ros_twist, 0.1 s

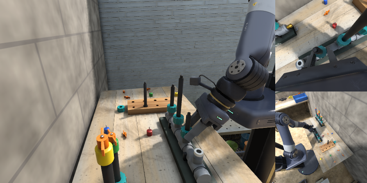R 448 264 95, 54 -13 -83, -23 -97 1, 38. Base. Camera 628 636 401, -7 -92 -39, -99 10 -4

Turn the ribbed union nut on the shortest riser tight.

twist: {linear: {x: 0.002, y: 0.000, z: -0.006}, angular: {x: -0.08, y: 0.03, z: -1.11}}
gripper: {position: 0.028}
cmd_vel: {linear: {x: 0.000, y: 0.000}, angular: {z: 0.00}}
